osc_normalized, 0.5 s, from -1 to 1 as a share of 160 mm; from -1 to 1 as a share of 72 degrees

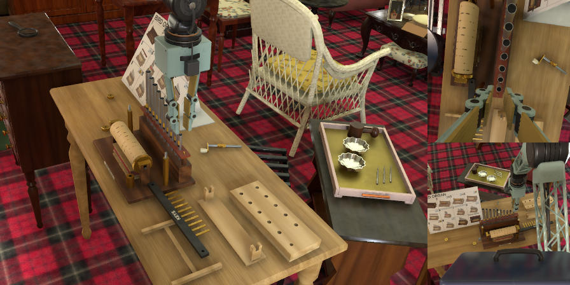R 784 -78 977, 1 0 -100, 100 -1 1, 23. Camera 295 -1013 1648, 44 69 -57, 86 -50 7

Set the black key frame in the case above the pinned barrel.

[-0.074, -0.174, 0.079, -0.004, 0.008, -0.391, 0.14]
